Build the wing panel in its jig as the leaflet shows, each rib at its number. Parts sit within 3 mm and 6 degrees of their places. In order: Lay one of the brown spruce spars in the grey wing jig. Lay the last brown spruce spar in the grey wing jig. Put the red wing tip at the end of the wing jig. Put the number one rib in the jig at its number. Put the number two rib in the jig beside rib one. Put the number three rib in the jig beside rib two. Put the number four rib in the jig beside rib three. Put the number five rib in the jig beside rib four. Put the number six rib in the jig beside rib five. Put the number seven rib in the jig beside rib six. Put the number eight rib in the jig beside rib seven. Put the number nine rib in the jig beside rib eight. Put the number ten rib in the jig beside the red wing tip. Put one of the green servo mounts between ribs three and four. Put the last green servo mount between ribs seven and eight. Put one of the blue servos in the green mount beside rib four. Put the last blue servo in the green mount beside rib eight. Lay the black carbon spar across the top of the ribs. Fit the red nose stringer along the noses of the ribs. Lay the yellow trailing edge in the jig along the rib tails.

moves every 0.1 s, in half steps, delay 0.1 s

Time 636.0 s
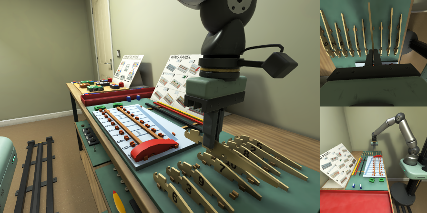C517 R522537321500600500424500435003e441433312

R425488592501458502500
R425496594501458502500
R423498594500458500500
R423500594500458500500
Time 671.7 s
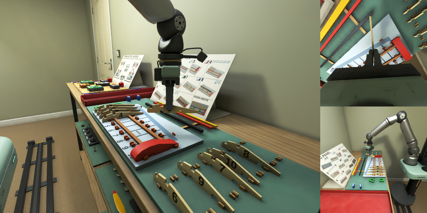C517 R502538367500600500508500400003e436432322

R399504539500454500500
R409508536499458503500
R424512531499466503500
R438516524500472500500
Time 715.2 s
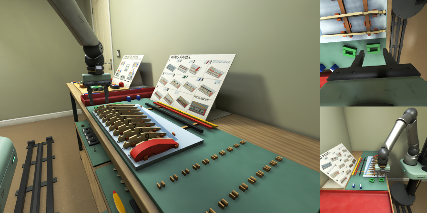C517 R432550420501600500417500444056e417436351

R500526500
R500520500
R500512500
R500506500
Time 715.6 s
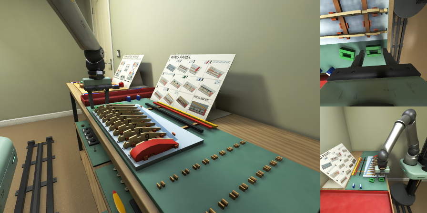C517 R432555420500600500417500444056e419438353

hold
R500502500500500500460
R500500500500500500460
R500500500500500500460
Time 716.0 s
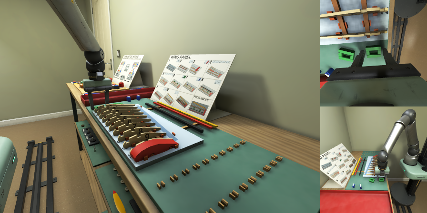C517 R432556420500600500417500444043e419438353

R500500500500500500490
R500498500500500500490
R500480500500500500490
R501460497
R510436491
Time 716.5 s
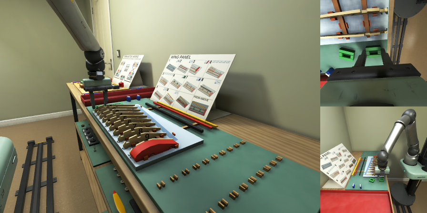C517 R432553420500600500417500444043e418436350

R523426480
R550444452
R578472428
R589488418
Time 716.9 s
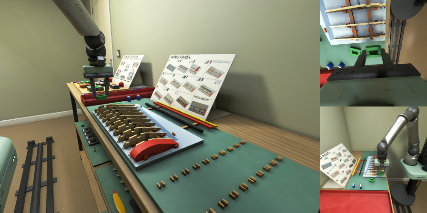C517 R440540412500600500418500443043e417431339

R585496420
R573506432
R557514448
R536522467
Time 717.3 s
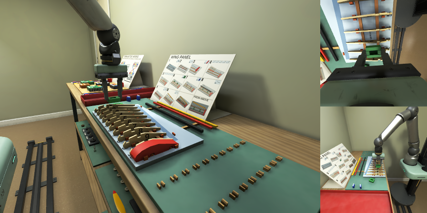C517 R458540396499600500418500443043e420429333

R518526484499500498500
R506520494e513504502
R502510499
R500504500
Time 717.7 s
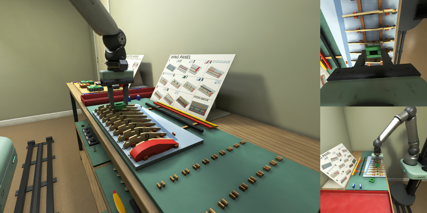C517 R462544393500600500418500443043e423430333

hold
hold
hold
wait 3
R500504500
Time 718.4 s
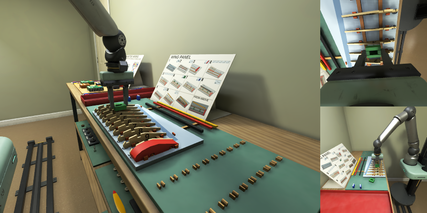C517 R462545393500600500417500444043e423430333

R500510500
R500516500
R500520500
R500524500
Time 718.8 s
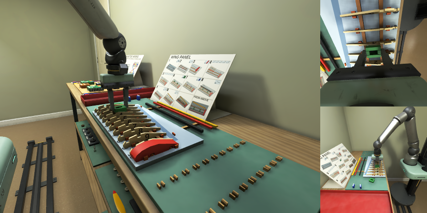C517 R462548393500600500417500444043e424431335

R500526500
R500522500
R500516500
R500510500
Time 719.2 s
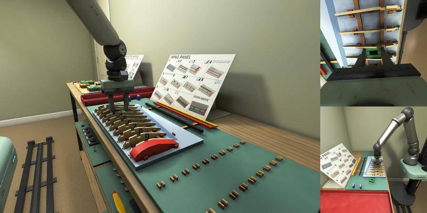C517 R462553393500600500417500444043e426432337

hold
R500502500
hold
R500502500500500500510
R500502500500500500509
hold
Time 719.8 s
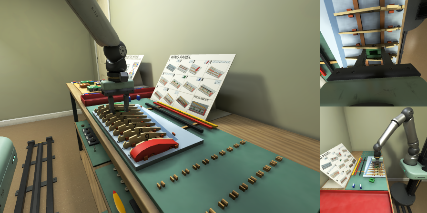C517 R462553393500600500417500444053e426433337

hold
R500496500
R500480500
R497464505500502500504
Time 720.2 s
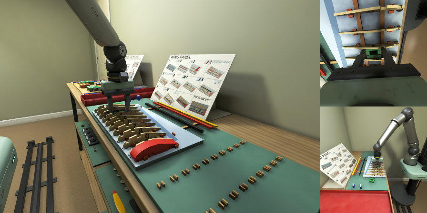C517 R462551393500600500417500444052e425432336

R491454530500508500500
R484452560500516500500
R474466588500524500500
R466484608500528500500
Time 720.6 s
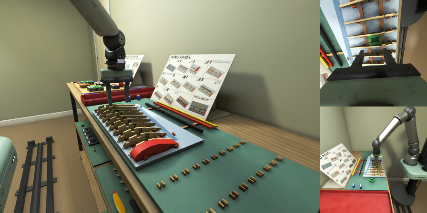C517 R458542405500600500411500454056e422432339

R464496615500530500500
R466504610500530500500
R473518591500524500500
R478532568500518500500
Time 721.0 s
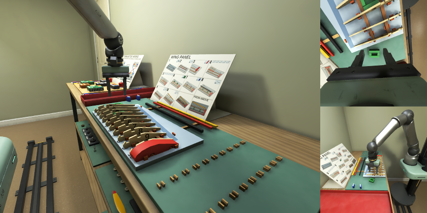C517 R451543429500600499403500474056e422441355

R490534535502510499500
R499532511e512514511
R500520500
R500510500
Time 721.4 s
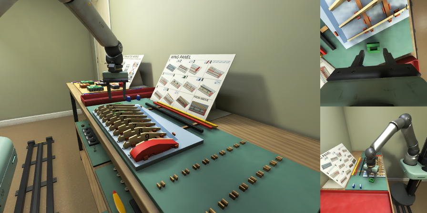C517 R449549433500600500402500478056e423445360

R498504501
hold
hold
hold
R502512499
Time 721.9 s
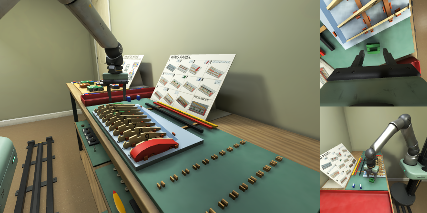C517 R449550433500600500402500478056e424445360

R502524499
R500526500
R499520498
R499512498
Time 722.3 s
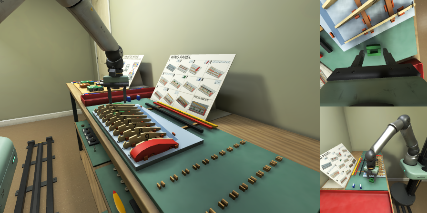C517 R449554433500600500402500478056e424447362

R500506500
hold
R500502500500500500460
R500500500500500500460
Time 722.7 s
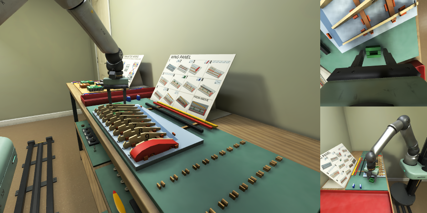C517 R449556433500600500402500478056e424447362

R500500500500500500460
R500500500500500500490
R500496500500500500490
R500482500500500500490
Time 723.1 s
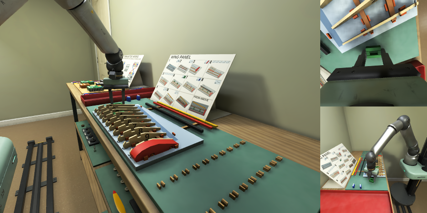C517 R449556433500600500402500478043e424447362

R500462500
R503434495
R508416485500498500500
R524428450498492501500
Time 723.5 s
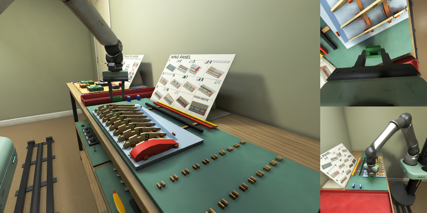C517 R450542432500600501403501477043e422441356

R540452416498486501500
R549474398500486500500
R550488393500484500500
R551496393498484501500
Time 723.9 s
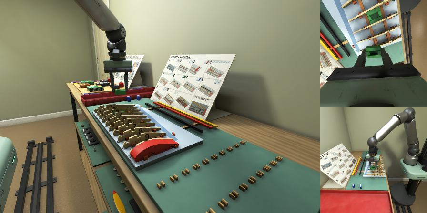C517 R460535411500600501406501466043e421433341

R551498391498484501500
R551500391500484500500
R551500391500486500500
R550502395498486501500
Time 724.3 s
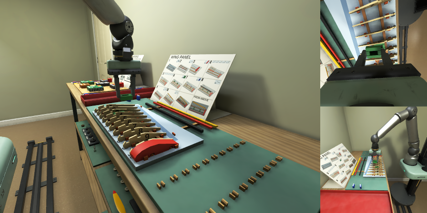C517 R472535386500600501410500455043e421428328

R548506400498486501500
R540510416500488500500
R533514433500490500500
R526522443497492499500
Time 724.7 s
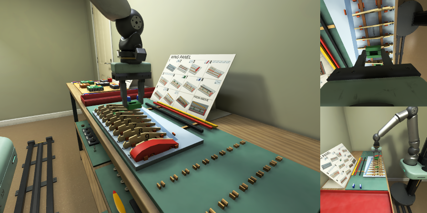C517 R481537367500600500415500447043e421427322

R522528453499492498500
R515528470
R508526487500498500500
R503520495
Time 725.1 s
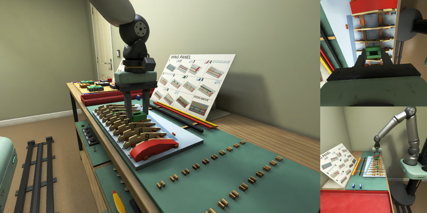C517 R484543360500600500417500444043e425428322

R499510498
Re506500494
hold
R502500499
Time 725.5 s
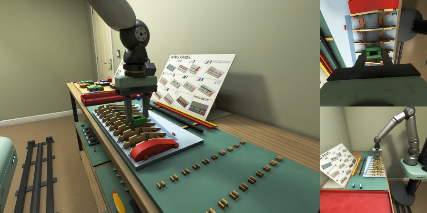C517 R484544360500600500417500444043e426428321

hold
R500500500
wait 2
R500504500
R500508500
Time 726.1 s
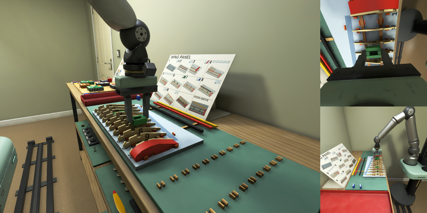C517 R484545360500600500417500444043e426428321

R500510500
R500510500
R500518500
R500524500
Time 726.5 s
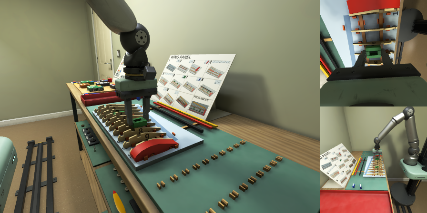C517 R484548360500600500417500444043e428429322

R500522500
R500518500
R500518500
R500516500
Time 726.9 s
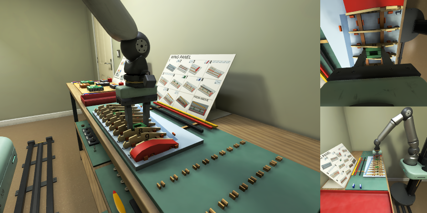C517 R484552360500600500417500444043e430430324

hold
hold
R500502500500500500510
R500502500500500500509
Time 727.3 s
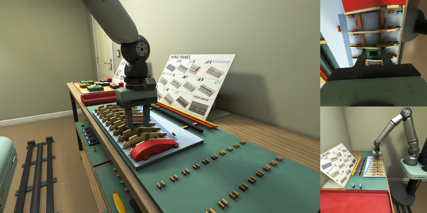C517 R484553360500600500417500444053e431431324

hold
hold
R500498500
R500482500
R499464503500498500500
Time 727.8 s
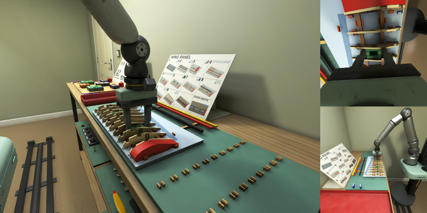C517 R484553360500600500417500444052e430430324

R495444518500490500500
R489434544500478500484
R480448576500460500500
R474470601500444500500
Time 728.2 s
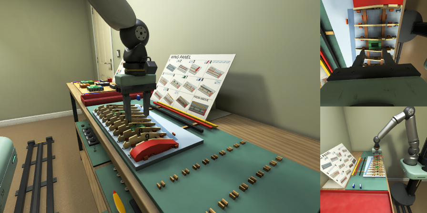C517 R482540367501600500425501434036e424428323

R472488614500438500500
R468494616500438500500
R468498616500438500500
R470500615500438500500
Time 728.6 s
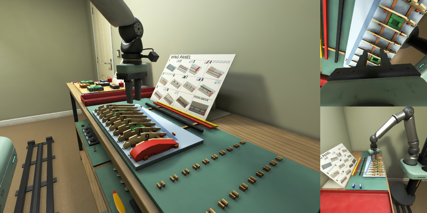C517 R476537392500600500464500407036e429432333

R470500615500438500500
R469500617500438500500
R468502616500438500500
R470502615502438499500
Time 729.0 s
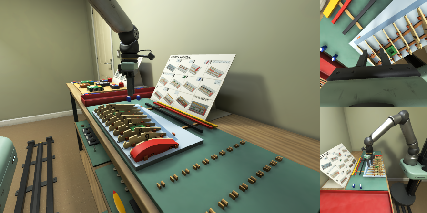C517 R469537418500600499512499401036e434441346

R470502615502438499500e525558565
R469504613500440500500
R473510604500446500500
R475516592502450499500
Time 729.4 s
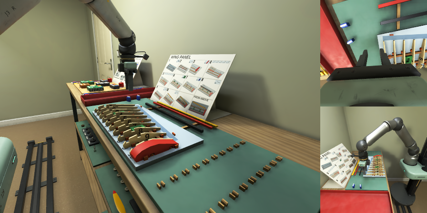C517 R462538443500600499556499417036e438455362

R480526576502458499500
R484534560500468500500
R489532537500480500500
R497528516502492499500
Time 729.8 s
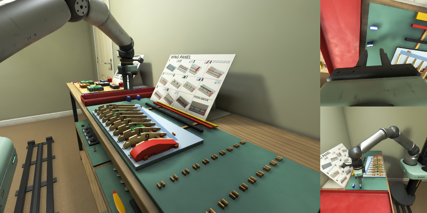C517 R457544459500600499578499437036e438467373

R501520504
R500510500
hold
hold
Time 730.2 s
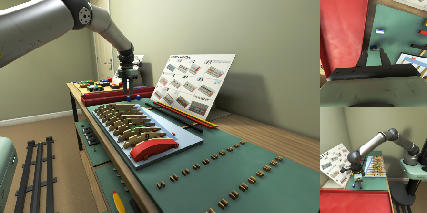C517 R457548460500600500579500439036e438468374

hold
R500516500
R500528500
R500530500
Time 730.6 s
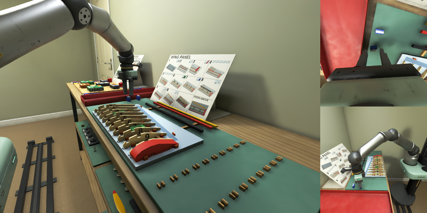C517 R457551460500600500579500439036e439469374

R500526500
R500518500
R500508500
hold
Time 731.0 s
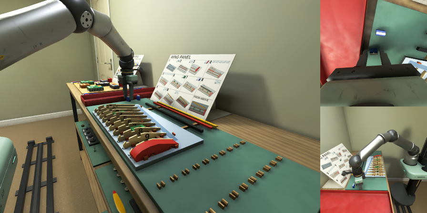C517 R457555460500600500579500438036e439470375

R502500499500500500464
hold
R500500500
hold
R500498500
R500482500
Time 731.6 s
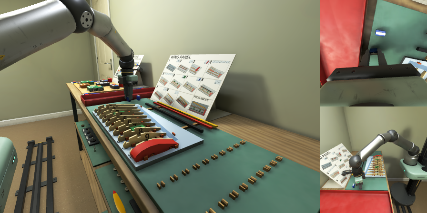C517 R457555460500600500579500438022e439470375

R500460500
R501434496500504500500
R499418485500512500500
R503430457500534500500
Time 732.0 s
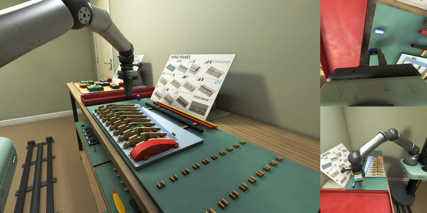C517 R457544459500600500577500436022e437464372

R506454429498558501500
R506476416499568503500e494430435
R504490415500568500500e489434434
R504496415500568500500
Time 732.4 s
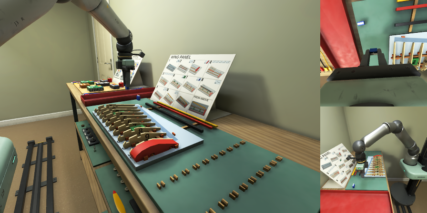C517 R458535443500600500543500410022e435449358

R504498415500568500500
R508500413498570501500
R506500414499570503500
R504500417500568500500
